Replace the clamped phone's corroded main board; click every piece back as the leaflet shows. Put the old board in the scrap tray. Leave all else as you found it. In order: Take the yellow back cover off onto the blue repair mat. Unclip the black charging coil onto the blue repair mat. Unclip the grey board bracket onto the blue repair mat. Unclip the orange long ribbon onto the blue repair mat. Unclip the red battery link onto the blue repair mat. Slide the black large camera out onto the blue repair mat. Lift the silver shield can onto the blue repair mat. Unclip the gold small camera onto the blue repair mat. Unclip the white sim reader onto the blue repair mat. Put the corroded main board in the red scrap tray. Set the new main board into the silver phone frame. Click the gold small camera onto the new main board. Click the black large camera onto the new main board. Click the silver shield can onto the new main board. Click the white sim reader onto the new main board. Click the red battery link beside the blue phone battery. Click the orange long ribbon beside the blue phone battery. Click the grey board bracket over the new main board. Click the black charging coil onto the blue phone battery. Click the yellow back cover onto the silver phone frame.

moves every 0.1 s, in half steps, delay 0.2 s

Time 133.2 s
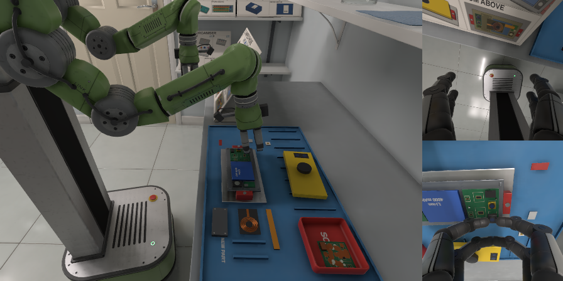C537 R527601380521598499503500600009t518488631i518513631m482506630r482494630e441561365 L477582453500600500519500402126t518574647i518426647m482426647r482574647e405545458

R498512501
R497514499
R497516499
R497516499
R497512499
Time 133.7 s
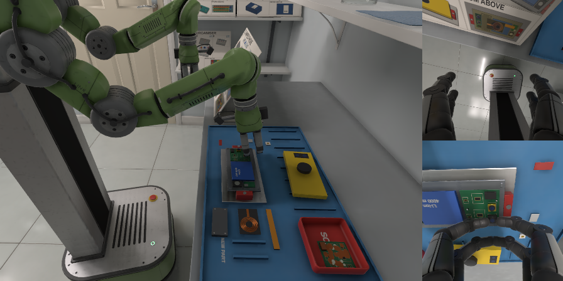C537 R527603380522598499503500600009t518488630i518513630m482506630r482494630e441562365 L477582453500600500519500402126t518574647i518426647m482426647r482574647e405545457

R497504499
R497496499
R497494499
hold
hold
